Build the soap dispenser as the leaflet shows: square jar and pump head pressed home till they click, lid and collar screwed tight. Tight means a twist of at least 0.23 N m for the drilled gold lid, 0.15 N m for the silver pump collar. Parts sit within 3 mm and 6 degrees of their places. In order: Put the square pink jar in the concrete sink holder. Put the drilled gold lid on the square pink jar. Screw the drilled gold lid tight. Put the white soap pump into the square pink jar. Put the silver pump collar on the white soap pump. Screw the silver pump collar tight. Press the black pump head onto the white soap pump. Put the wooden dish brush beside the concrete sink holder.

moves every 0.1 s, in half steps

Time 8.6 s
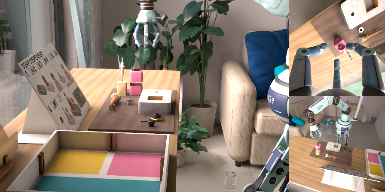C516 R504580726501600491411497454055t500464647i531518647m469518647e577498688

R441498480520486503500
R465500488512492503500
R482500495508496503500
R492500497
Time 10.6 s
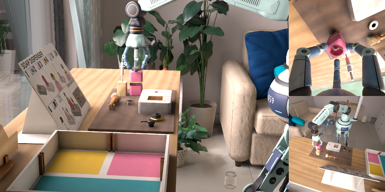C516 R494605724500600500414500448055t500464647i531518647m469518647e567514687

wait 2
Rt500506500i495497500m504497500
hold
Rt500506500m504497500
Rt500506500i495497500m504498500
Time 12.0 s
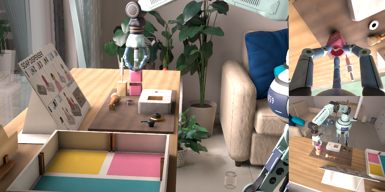C516 R494605724500600500414500448036t500476646i523514646m477513645e567514687

Rt500525488i468481480m531483482
Rt500523489i470482482m529484483
hold
hold
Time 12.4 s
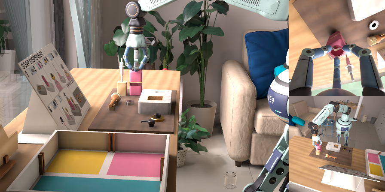C516 R494605724500600500414500448036t500476646i523513646m477513646e567514687

R500478500
R502452496
R510432477500502500500
R517424455t500525488i468481480m531483481
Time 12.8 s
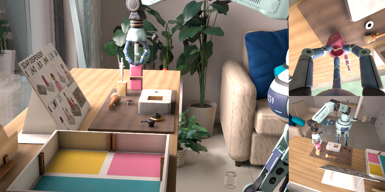C516 R495597722500600500414500449036t500476646i523513646m477513646e569508685

R520424439500502500500t500528485i464480475m535481477
R525426432500504500500t500531483i461478471m538479473
R525430428t500532481i460477469m539478471
R527430426498502498500
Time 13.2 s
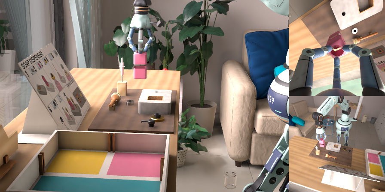C516 R499583710499600500413499450036t500476646i522514646m477513646e576490675

R527430426498502498500
R525430428498504500500
R525428426
R527430428500502500500
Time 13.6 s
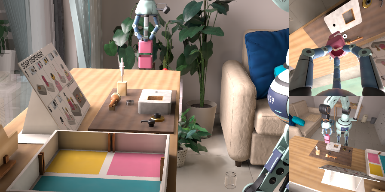C516 R505568694499600500412499452035t500476645i522514646m477513646e585477665

R527430428500504498500
R525434426498504498500
R528456420498504500500
R527488422498504500500
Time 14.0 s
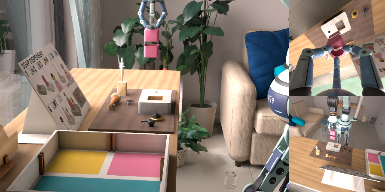C516 R511553675499600500411499455035t500476645i522514646m477513646e594468657

R520538441498504500500t500531482m540479470
R508580468498504500500
R501600490498504498500
R500600498498504500500
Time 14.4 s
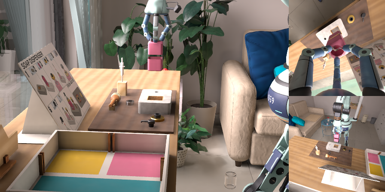C516 R514567667499600499409499458035t500476645i523514646m477514646e593468654

R500596500
R500590500500502500500
R500568500500502500500
R500544500
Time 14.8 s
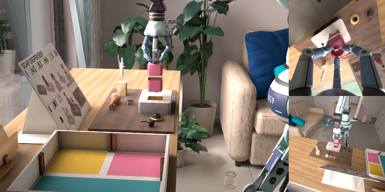C516 R514586667500600499409499459035t500476645i523514646m477514646e586474655

R502522500
R502508500
hold
hold
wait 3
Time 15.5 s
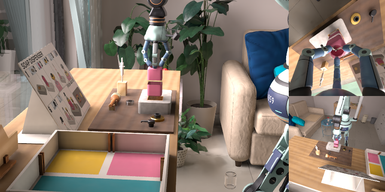C516 R514589667499600499409499459035t500476645i523513646m477514646e584475656

R502514502
R504526504
R504530502500498502500
R502526500
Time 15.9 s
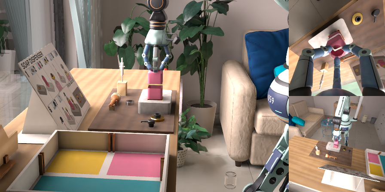C516 R515594667498600499409498459035t500476645i523514646m477514646e583477656

R502516500500500500500i459478468
hold
hold
R500498500
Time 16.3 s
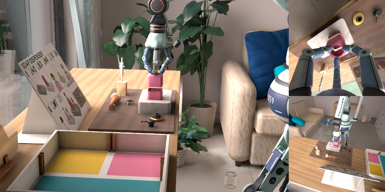C516 R515596667499600499409498459035t500477645i522514646m477514646e582478656

R500500500
R500512500
R500524500
R500526500
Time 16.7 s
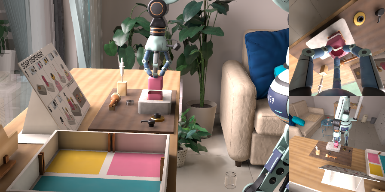C516 R515600667499600499409498459035t500477645i522514646m477514646e581479657

R500520500
R500518500
R500518500
R500524500
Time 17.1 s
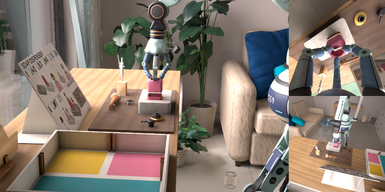C516 R515602667498600499409497459035t500477645i522514646m477514645e579481657

R502528500t500531482i461476470m539477471
R500528500
R500526500
R500518502
R500508502
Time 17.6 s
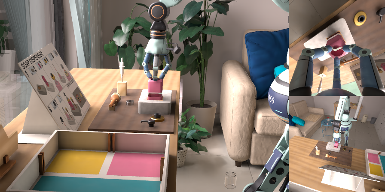C516 R515602667497600498409497459035t500476645i522514645m477513645e579481657

R500500500
R500494500
R500492500
hold
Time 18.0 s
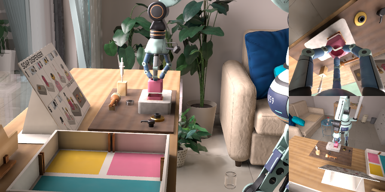C516 R515602667499600499409498459035t500476645i522514646m477513646e580481657

hold
R500494500t500517492i478487488m522487489
Rt500501500i499500500m501500500
Rt500498500i502501500m498501500
Rt500497500i503502500m497502500
Rt500492500i506503500m494504500
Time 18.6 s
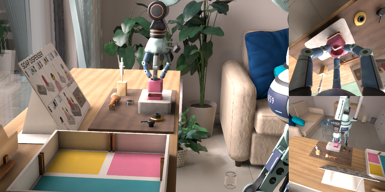C516 R515601667498600499409498459042t500473646i525515646m474515646e580480657

Rt500491500i507503500m494504500
Ri505502500m497502500
Rt500497500i502501500
hold
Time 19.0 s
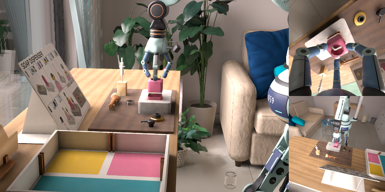C516 R515601667498600499409498459055t500464646i531518647m469518646e580480657

hold
R500480500t500497500i503501500m497502500
R500460494500498504500
R502462466501496512500
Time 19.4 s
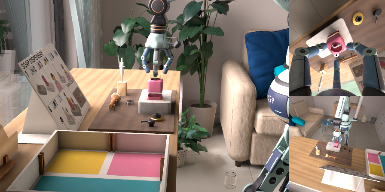C516 R515596666496600499409496458060t500462646i533519647m467519646e582478656

R505480432503494518500i501501500
R504496408503492520500
R505508402501492518500
R505524404499490510500
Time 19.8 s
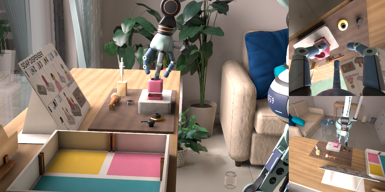C516 R515595647482598500413485453062t500461646i533519647m466519646e588472648

R502540416498490502500
R500568440499490492500
R498588468501490484500
R497594488501492480500
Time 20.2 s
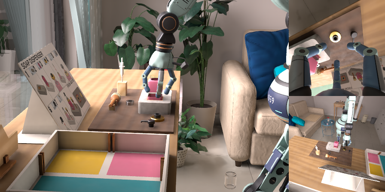C516 R516608636488599499416490447062t500461646i533519647m466519646e580480642

R498584496501494482500
R500562500501496488500
R500540500501496492500
R500520500500498496500
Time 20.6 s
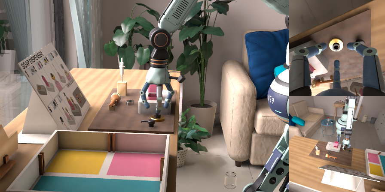C516 R516623635499600500417500444062t500461646i533519647m466519646e571492641

hold
R500502500
hold
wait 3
R502520502
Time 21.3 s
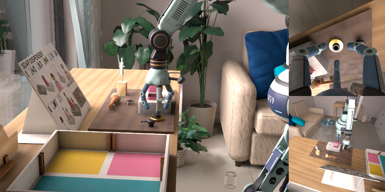C516 R516624635500600500417500444062t500461646i533519647m466519646e570493641

R502540504
R502542502
R500534500
R500518500
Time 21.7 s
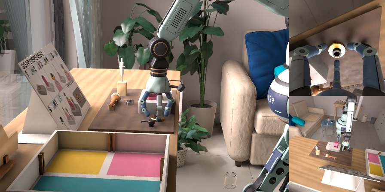C516 R516632636500600500417500444062t500461646i533519647m466519646e567498640

R500506500
hold
Rt500504500i496498500m504498500
hold
Ri496498500m504498500
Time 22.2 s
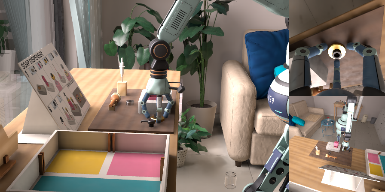C516 R516632636500600500417500444056t500464646i532518647m469518646e567499640

Rt500504500i496497500m504498500
Ri496497500m504498500
Rt500504500i496497500m504498500
Rt500499500i495498500m504498500
Rt500502500i496498499m503498499
Rt500506498i491495496m508495497
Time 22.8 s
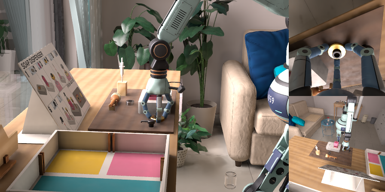C516 R516632636499600500417499444049t500467646i528516647m473516647e567499640

Rt500511497i486492495m513492495
Rt500511497i486492495
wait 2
R500480500i488492495
R500454500
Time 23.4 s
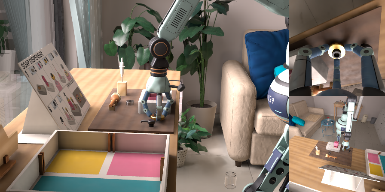C516 R516629636499600500417499444045t500469646i527515646m474515646e567497640

R500426500500504500500
R502410502500508498500
R501402508500510498500
R499402520500512500500
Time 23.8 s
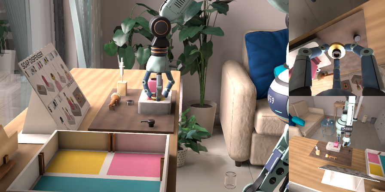C516 R516609637499600500414499449045t500469646i527515646m474515646e575486642

R497416544500514500500
R497436570500512500500
R496450588500512500500
R496458594500512498500
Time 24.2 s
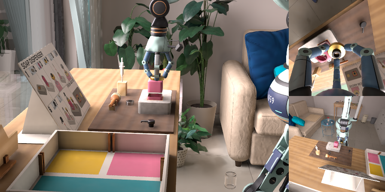C516 R515596653499600500409499458045t500469646i527515646m474515646e582477648

R494468590500510498500
R494478582500510500500
R496500552500508500500
R498518522
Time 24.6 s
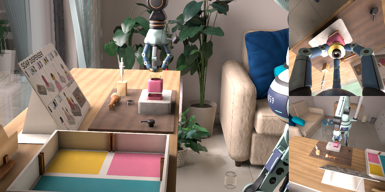C516 R515593667499600499407499463045t500469646i527515646m474515646e583477656

R500518506502502500500
hold
R500502500
hold
hold
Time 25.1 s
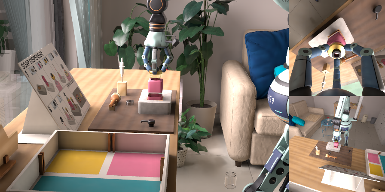C516 R514595668499600500407499464045t500469646i527515646m474515646e582478656

hold
hold
R498510498500500496500
R498518498502500494500
R498520498
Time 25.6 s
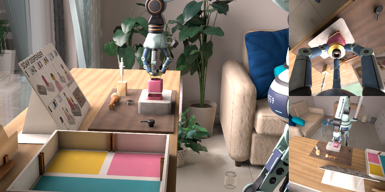C516 R514597667502600500407502464045t500469646i527515646m474515646e580480656

R500516500
R500510500
Rt500510496i490492496m512494495
hold
hold
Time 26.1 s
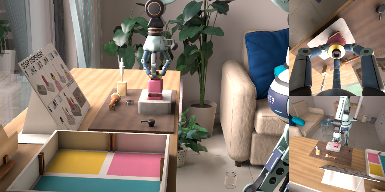C516 R514599667502600501407502464045t500468646i526514646m474514646e579481656

Rt500505499i495496499m506497499
Rt500500501i499500500m500500501
Rt500498500i502501500m498501500
Rt500497500i503502500m497502500
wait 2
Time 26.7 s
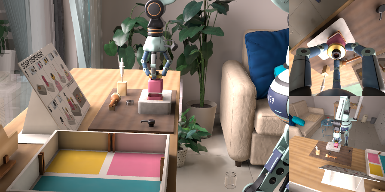C516 R514599667502600501407502464053t500465646i530516646m470516646e579481656

Ri501501500m498501500
Rt500499500i501501500m498502500
Ri501501500
R502502500500500502500i501501500
R502504500498500504500t500504500i496498500m504498500
hold
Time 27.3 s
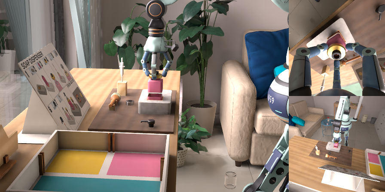C516 R514600667500600500407500464052t500466646i529517646m470517646e579481656

Rt500504500
Rt500499500i500500501m504498500
Rt500503499i496498499m504498499
Rt500508498i490495497m509495497
Rt500512497i486492495m513493495
R500500500m513493495
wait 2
R500500500500524500500
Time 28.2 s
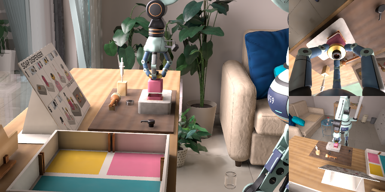C516 R514600667500600500407500464046t500468646i527515646m473515646e579481656

R500500500500548500500
R500502500500568500500
R500502500500582500500
R500502500500586500500
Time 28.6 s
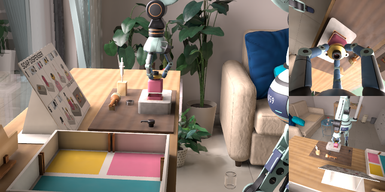C516 R514600667500600500401500511046t500469646i527515646m473516646e579481656

R500502500500588500500
R500502500500588502500
R500502500500588502500
R500502500500582500500
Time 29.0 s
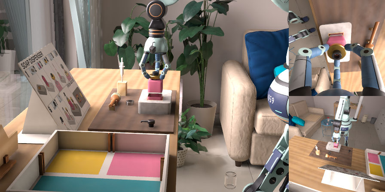C516 R514600667500600500424500564046t500469646i527515646m473516646e579481656

R500502500498572500500
R500502500498560500500i487493495m511491496
R500500500500550500500
R500500500500546500500i485496495m509487496
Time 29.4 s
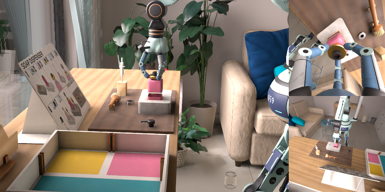C516 R514601667500600500468500595046t500469646i528512646m475518646e579481656

R500500500500546500500
R500500500500546500500i484499496m508485496
R500500500500540500500
R500500500500526500500
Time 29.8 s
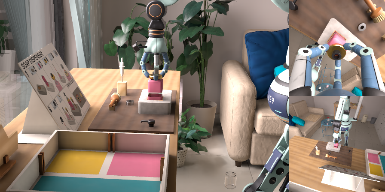C516 R514601667500600500499500600046t500468646i528511646m475519646e579481656

R500500500500512500500i484501496m507483495
hold
Ri483502495m510487495
hold
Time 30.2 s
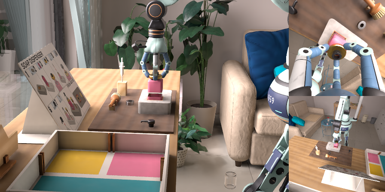C516 R514601667500600500504500600046t500469646i528512646m472515646e579481656

R500500500500510500500
R500500502500518500500
R500502502500514500500i482502495
hold
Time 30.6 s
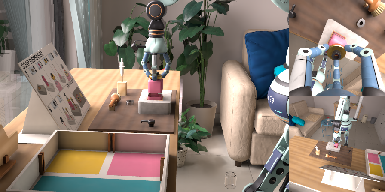C516 R514601668500600500511500599046t500468646i524517646m472515646e579481656

R502500500500504500500i487497496m511489495
hold
Ri488495496
hold
R500500500500510500500
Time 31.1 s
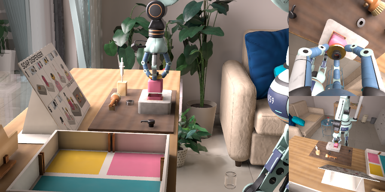C516 R514601668500600500512500599046t500468646i525517646m473515646e579481656

R500502500500518500500i488494495
R500502500500514500500
hold
hold
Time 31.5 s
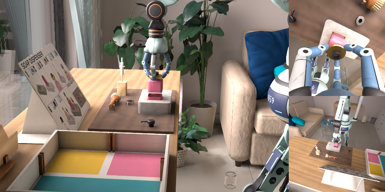C516 R514601668500600500520500598046t500468646i526515646m473516646e579481656

R500500498500510500500
R500500498500518500500i487497496m509486495
R500500500500514500500
hold
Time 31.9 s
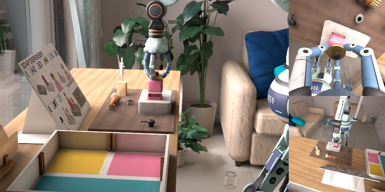C516 R514601668500600500526500596046t500468646i526514646m474517646e579481656

hold
Rt500505498i493499498m505493498
Rt500499500i499500500m501500500
Rt500498500i502501500m498501500
Rt500496500i503502500m496501500
Ri503502500m496501500
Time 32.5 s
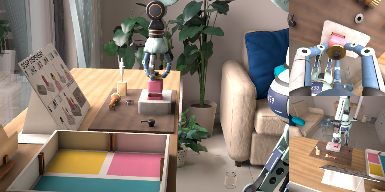C516 R514601668500600500528500596051t500466646i529514646m472519646e579481656

hold
Ri502502500
Ri502502500m499500500
Ri501502500m499499500
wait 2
R500478500
